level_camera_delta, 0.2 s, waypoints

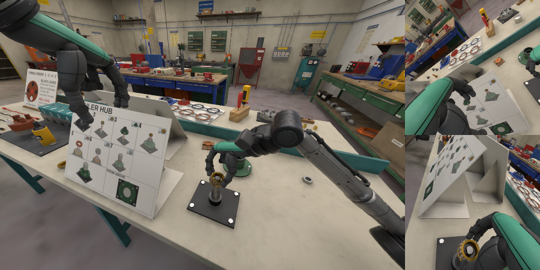R 46 307 268, -23 96 -18, -61 0 79, 37, tips 14 15 125, 23 66 126, 6 69 125, -10 43 56, -22 41 51. L -182 97 244, -1 100 0, -21 0 -98, 63, tips 15 -8 124, 24 -86 125, 6 -86 125, -10 -40 66, -22 -39 60. Base. Camera 430, 1 53 85, 100 -2 0

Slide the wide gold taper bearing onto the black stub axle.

R500522500500500500485t501518497i499492498m500492497r500499500l500500500 L500500500500500500501t500500500i500500500m500500500r500500499l500500500 B500500500
